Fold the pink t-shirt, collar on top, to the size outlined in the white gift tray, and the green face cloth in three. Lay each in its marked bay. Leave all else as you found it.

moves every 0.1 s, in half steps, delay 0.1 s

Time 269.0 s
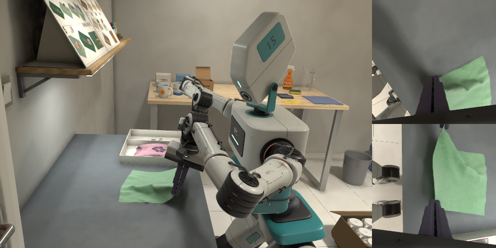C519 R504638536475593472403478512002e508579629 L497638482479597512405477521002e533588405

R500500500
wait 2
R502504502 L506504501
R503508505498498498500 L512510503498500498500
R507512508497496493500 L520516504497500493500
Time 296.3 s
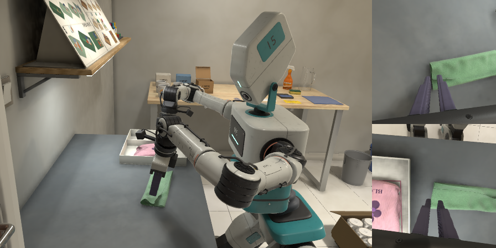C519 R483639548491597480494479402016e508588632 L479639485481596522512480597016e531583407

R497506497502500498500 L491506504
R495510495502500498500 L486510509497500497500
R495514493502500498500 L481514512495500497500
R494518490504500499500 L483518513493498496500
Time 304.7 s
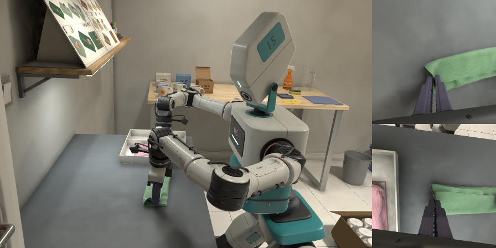C519 R481648542497596471493471405003e507594632 L481650488493597523509478597007e527588410

L499496494494500499500
L499496496496500499500
L500498498
hold
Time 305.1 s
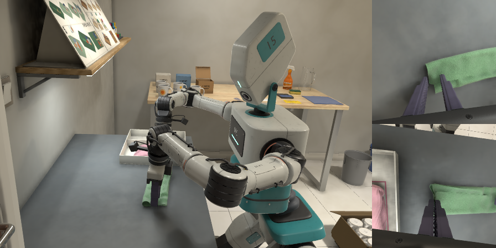C519 R481648542497596471493471405003e507594632 L480649487494598520509481598029e526587411

hold
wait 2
L498492500496500499512
L498484502492498498500
L497480503490498498500
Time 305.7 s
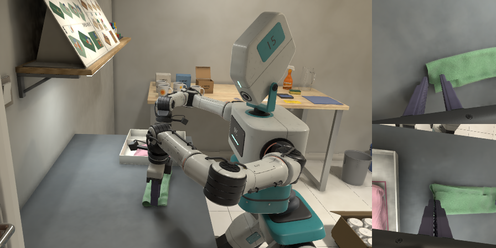C519 R481648542497596471493471405003e507594632 L480648487495598518509483598029e525586412

L496482501492500498500
L498488500494500499500
hold
hold
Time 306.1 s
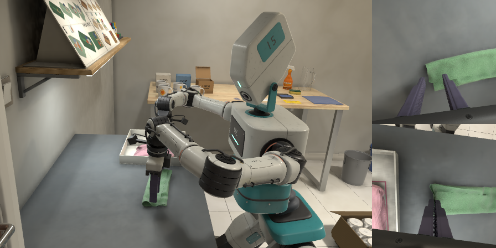C519 R481648542497596471493471405003e507594632 L480644487496599512508488599041e523583415

hold
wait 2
L497506503500500500507e500494502
L496514507498498498500
L498520510497496497500
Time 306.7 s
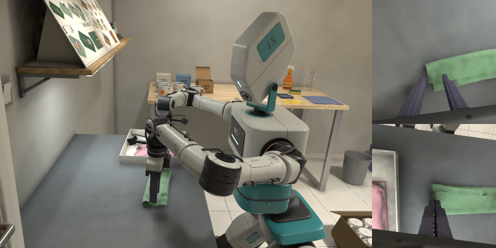C519 R481648542497596471493471405003e507594632 L479646487496599512508488599041e523582416

L498522508495496497500
L499524506495496497500
L500524502497498497500
L500522500497500497500
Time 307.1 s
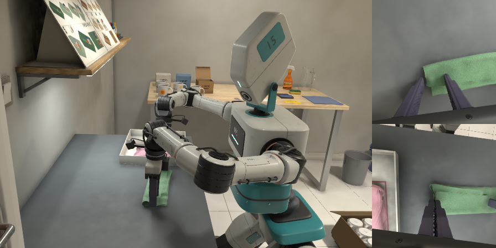C519 R481648542497596471493471405003e507594632 L479650489499600508505492600048e520583419

L500516500498500498500
hold
L500506500
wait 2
R500500500 L501506506502500498489
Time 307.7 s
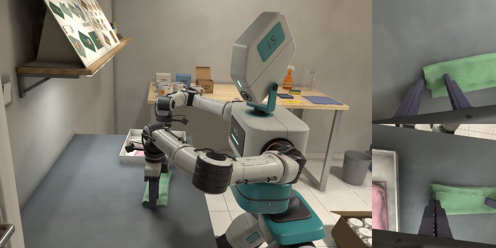C519 R481648542497596471493470405003e507594632 L479653489500600507504493600048e519584420

L500506510
L500506510
L500506510504500501500
hold
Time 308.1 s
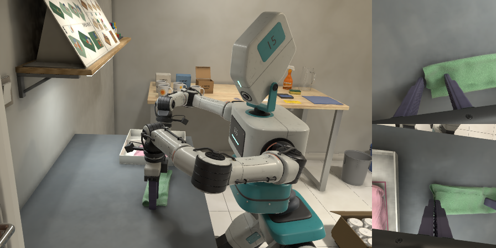C519 R481648542497596471493471405003e507594632 L479653489500600506504494600044e518584421

hold
hold
hold
L502504511506500499490
L503504515510500500490
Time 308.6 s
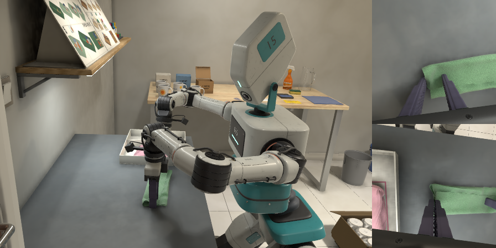C519 R481648542497596471493471405003e507594632 L479653490500600507504493600038e518584421

L501506515508500500490
L502506511
hold
L502506509504502499496
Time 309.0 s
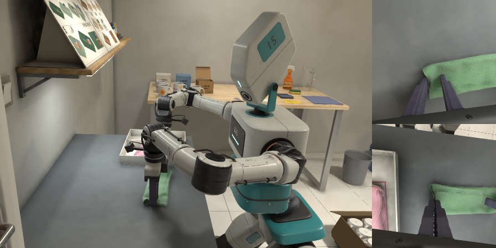C519 R481648542497596471493471405003e507594632 L479653491500600509504491599030e518585420

hold
hold
L502506509502500500490
L502504511
L502504509500500500495
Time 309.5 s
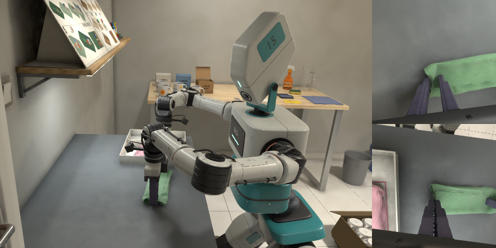C519 R481648542497596471493471405003e507594632 L479653491500600509504491599021e518585421

L501504506500500500500
hold
hold
L502504502500500500500
L502502502500500500494
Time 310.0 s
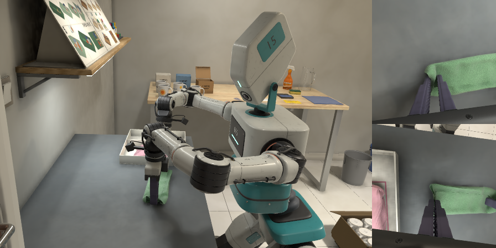C519 R481648542497596471493471405003e507594632 L479653492500600509504491600016e517585421

L501502506502500498500
L503502507504500499496
hold
L502502500500500500497
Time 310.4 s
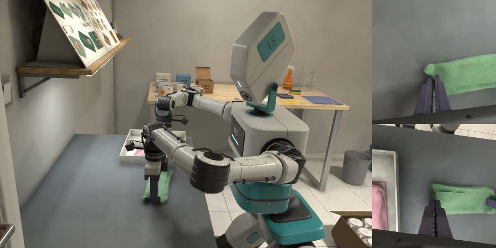C519 R481648542497596471493471405003e507594632 L479652493500599510504490599006e517585421

hold
hold
R500496500502498498500 L502496498502500498500
R500490500504498499500 L502488498505500497500
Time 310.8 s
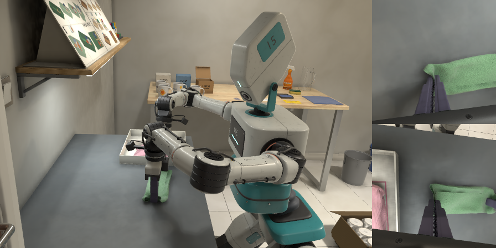C519 R481648542497596471493470405003e507594632 L479652493500599510504490599004e517585421

R500484498504498499500 L501478496509500498504
R500480498504498499500 L499470496510500500500
R500478500504498501500 L499466496510500502500
R500478500504498501500 L499466496508500502500
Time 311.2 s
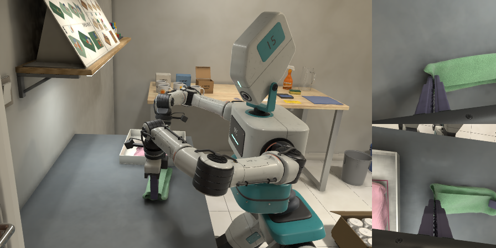C519 R481644542499596474494473404003e506592630 L479648493501599516504484599004e519585419

R500478500502498500500 L500466498508502502500e516488483
R500480500502498500500 L499468496507500504500
R500484500502498500500 L501474496505500503500
R500488500 L500482498504500501500
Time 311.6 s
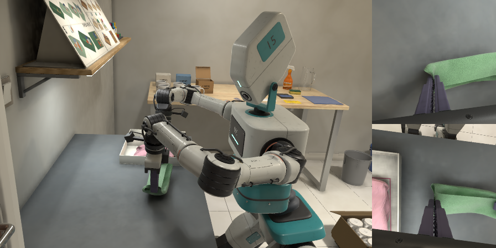C519 R481640542498597475495475403003e505589629 L479641492498597522505478597004e523583415

hold
hold
L500500500
R500500500
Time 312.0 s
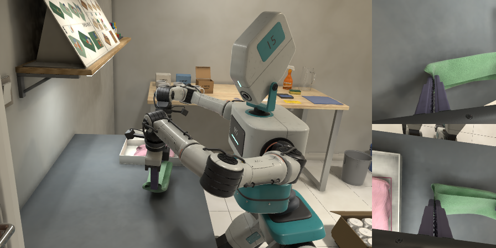C519 R481638542498597476496476403003e505589628 L479638492498597524505476597004e523582415

R500498500 L500498498
R500488500502500498500 L500488498500500502500
R500476500 L500476500498500502500
R502464500504500499500 L500464500495500503500
R500456502506500499500e497468485 L500458500495500503500
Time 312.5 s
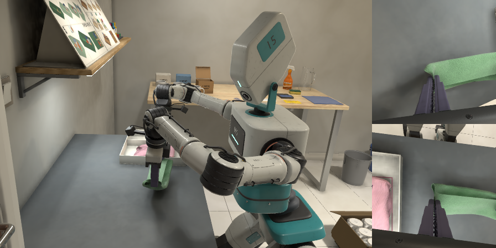C519 R481635542499597477496477403003e505587627 L479635492497597523505477597004e524581415

R500454500506500499500 L500454500495500503500
R500456500506500501500 L500454500493500503500
R500462502506500501500 L500462500493500503500
R500470500 L500470500
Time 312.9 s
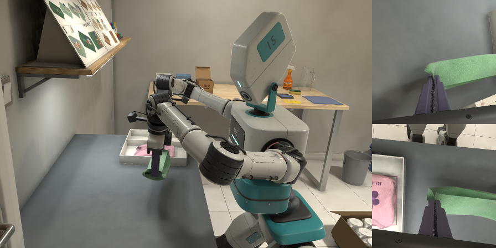C519 R481625542499598481496481402003e504581624 L479625492495598519505482598004e523576418

R500484500 L500484498
hold
hold
R500500500
hold
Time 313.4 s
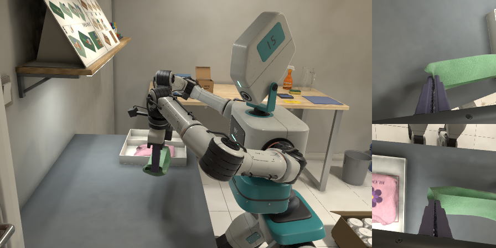C519 R481622542499598482496482402003e504579622 L479622492494598518505482598004e523574419

B499500495
B499500486
B500500475
R500500502 L500500502 B500500465
B500500455
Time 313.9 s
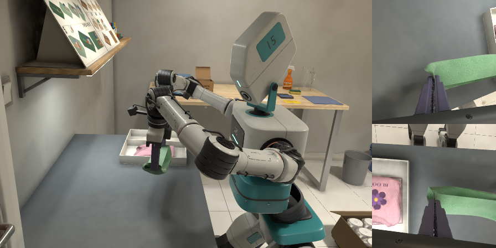C519 R482622546498598482492482402003e508579625 L478622496495598518509482598004e519574421

R502500502 L500498502 B500500447
R502500502 B500500439
B500500433
L500500500500502502500 B500500427
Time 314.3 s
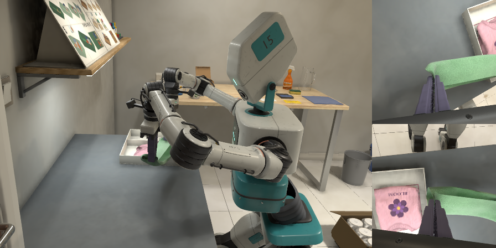C519 R486622562495598483477482404003e524579637 L474622514498598519524482595004e503574434

R500500502 B500500424
B500500422
R502500502502500498500 L500500500 B500500421
B500500421
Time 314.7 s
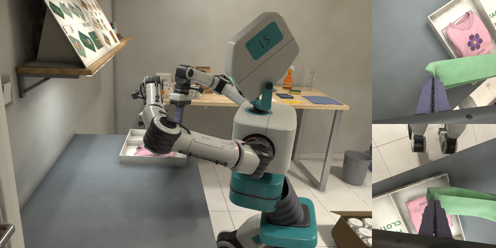C519 R497622585491598484456482412003e551579648 L474622540502598519546483587004e484574455

B500500424
R500500500500500500500 B500500428
B500500433
B500500439
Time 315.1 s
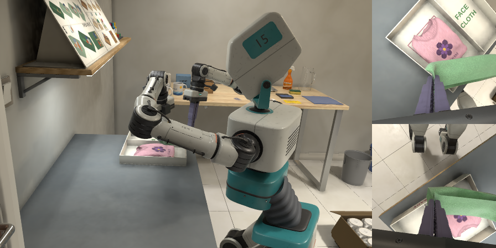C519 R513622604489598487436483425003e580579653 L481622565506598518565483574004e470574481

B500500447
B500500456
R498500500 B500500465
L498500498 B500500475
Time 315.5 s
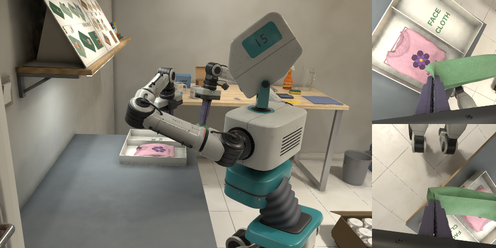C519 R527622615486598489425482436003e601579653 L488622583509598516576483562004e465574501

B500500486
R498500498 L498500498500498500500
Le501492494
hold
